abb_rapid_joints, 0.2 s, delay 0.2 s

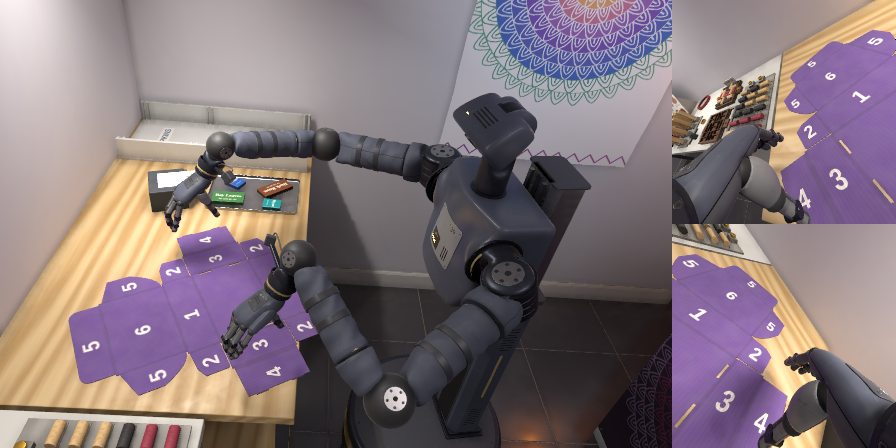R joints 84 32 -71 58 75 -69 4, 722 -239 959, -8 -3 -100, 94 34 -9, 96, tips 15 -12 123, 21 106 124, 4 106 125, -13 107 122, -28 104 102. L joints 69 32 -56 103 43 -108 70, 575 159 959, -8 -3 -100, -94 -34 9, 96, tips 15 12 123, 21 -106 124, 4 -106 125, -13 -107 122, -28 -104 102. Torso joints 629. Base. Camera 587 858 1834, -18 -76 -62, -98 15 9
T_ROB_R: MoveAbsJ [84.3,32.5,-70.6,58.2,75.0,-69.3,3.6], vmax, fine, tool0;
T_ROB_R: g_MoveTo 96.0;
T_ROB_R: Set_thumb [14.9,-12.1,123.1];
T_ROB_R: Set_index [21.1,105.7,124.2];
T_ROB_R: Set_middle [4.0,106.3,125.3];
T_ROB_R: Set_ring [-12.5,106.7,121.6];
T_ROB_R: Set_little [-28.1,104.4,102.2];
T_ROB_L: MoveAbsJ [68.5,31.9,-55.6,103.5,42.6,-107.9,70.4], vmax, fine, tool0;
T_ROB_L: g_MoveTo 96.0;
T_ROB_L: Set_thumb [15.1,12.0,123.1];
T_ROB_L: Set_index [21.1,-105.7,124.2];
T_ROB_L: Set_middle [4.0,-106.2,125.3];
T_ROB_L: Set_ring [-12.5,-106.9,121.5];
T_ROB_L: Set_little [-28.1,-104.4,102.2];
Set_torso [628.6];
Set_base [0.0,0.0,0.0];

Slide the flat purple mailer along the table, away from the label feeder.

T_ROB_R: MoveAbsJ [80.8,32.4,-70.5,58.0,74.1,-66.4,3.3], vmax, fine, tool0;
T_ROB_L: MoveAbsJ [64.8,32.6,-57.0,103.6,39.8,-104.4,71.0], vmax, fine, tool0;
